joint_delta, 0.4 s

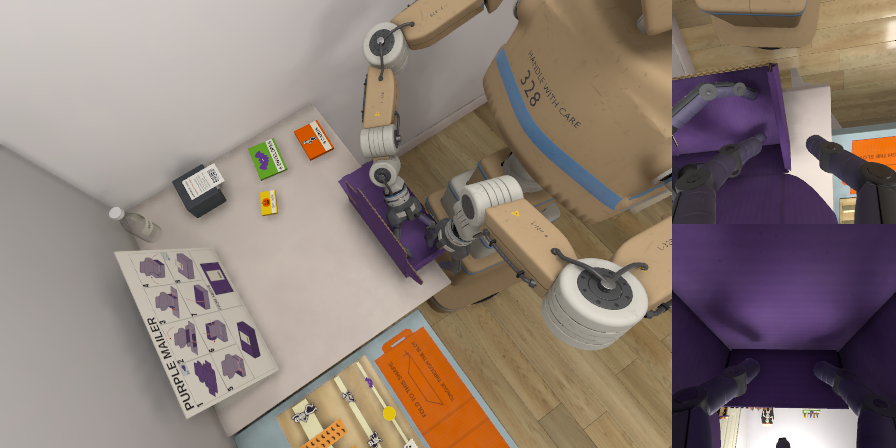R joints 68 11 -102 74 -31 12 -37, 362 71 39, -11 73 -68, -99 -14 1, 49, tips 0 -31 146, 0 35 147. L joints 100 11 -110 110 -70 -5 102, 351 116 114, 12 -2 -99, -7 100 -3, 40, tips 0 28 146, 0 -28 147. Torso joints 504. Base. Camera 603 254 971, -7 -34 -94, -92 39 -7

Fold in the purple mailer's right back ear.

R585627547659381487638497t500499499i500496499 L474442474508536368414501t500500500i500499500
